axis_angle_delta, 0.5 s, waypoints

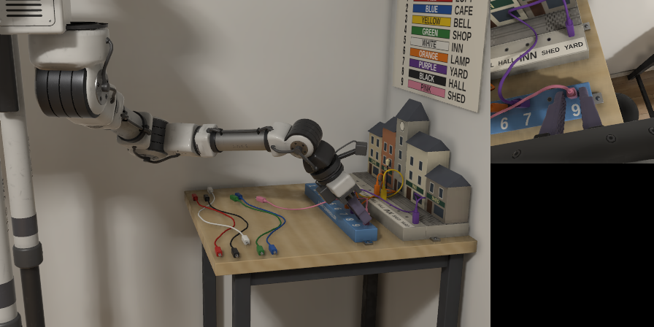R 825 104 52, 61 1 -79, 3 -100 1, 21. Base. Camera 317 -1146 517, 19 95 -25, 98 -19 0

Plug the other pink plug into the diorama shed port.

position: -2.7 0.3 3.5; rotation: 0.52 0.73 -0.45 3.4
base: 0.0 0.0 0.0
